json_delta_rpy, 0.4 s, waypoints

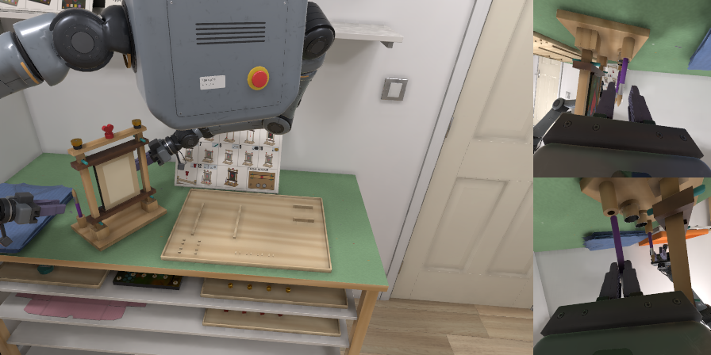R 430 162 957, 4 91 -42, -100 5 0, 11. L 311 410 929, 41 -81 -41, 89 45 0, 26. Base. Camera -728 248 1593, 75 -40 -52, -44 -90 5

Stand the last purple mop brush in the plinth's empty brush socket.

{"right": {"position": {"x": 2.3, "y": 0.4, "z": -7.1}, "rotation": {"roll": 0.1, "pitch": -0.5, "yaw": 0.0}, "grip": 0.00}, "left": {"position": {"x": -0.1, "y": 0.2, "z": 0.1}}, "base": {"forward": 0.0, "left": -0.1, "turn_left": 0.0}}
